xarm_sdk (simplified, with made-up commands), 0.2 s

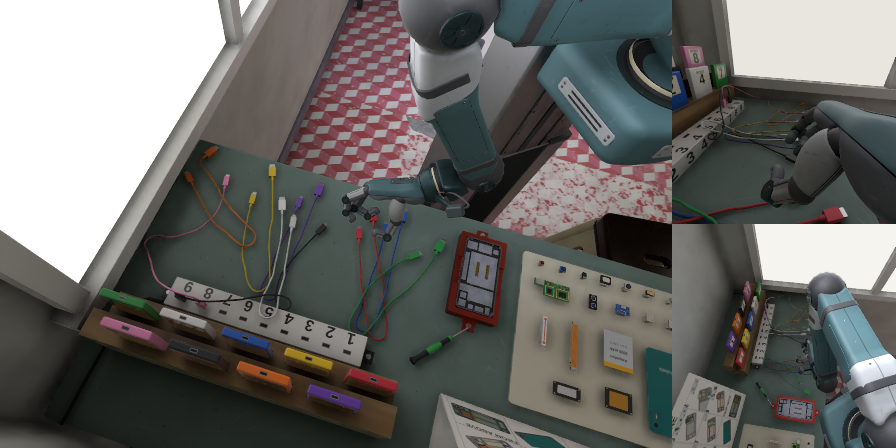R 4 -376 887, 31 -58 -75, -76 -63 17, 21, tips 17 21 106, 17 72 108, 6 43 74. Base. Camera 290 -595 1599, -39 22 -89, 36 93 7
arm.set_servo_cartesian([4.1, -375.8, 886.9, 167.5, -39.7, -42.3])
arm.set_gripper_position(190)
arm.move_thumb(17.1, 21.4, 106.0)
arm.move_index(16.9, 72.4, 107.6)
arm.move_middle(6.2, 43.4, 74.2)
base.move(0.0, 0.0, 0.0)

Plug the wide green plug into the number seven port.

arm.set_servo_cartesian([8.1, -355.9, 880.7, 165.2, -32.1, -36.0])
arm.move_thumb(16.6, 21.4, 106.6)
arm.move_index(16.9, 72.5, 107.6)
arm.move_middle(6.2, 43.4, 73.9)
base.move(0.1, 0.0, 0.0)
